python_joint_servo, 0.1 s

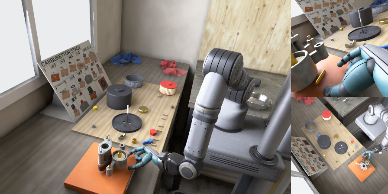R joints -66 52 4 120 86 -71 64, 367 270 867, 80 39 -45, 44 -90 0, 31, tips 12 10 104, 13 69 105, 5 37 63. Torso joints 585. Base. Camera 209 779 1430, 21 -84 -49, -95 -29 9
arm.servo_j([-1.154, 0.903, 0.064, 2.088, 1.493, -1.236, 1.116])
arm.gripper.move(0.031)
arm.move_thumb(0.012, 0.010, 0.104)
arm.move_index(0.013, 0.069, 0.105)
arm.move_middle(0.005, 0.037, 0.063)
torso.move(0.585)
base.move(0.000, 0.000, 0.000)

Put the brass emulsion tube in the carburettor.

arm.servo_j([-1.152, 0.912, 0.058, 2.076, 1.486, -1.235, 1.114])
arm.gripper.move(0.030)
base.move(0.000, 0.000, 0.001)
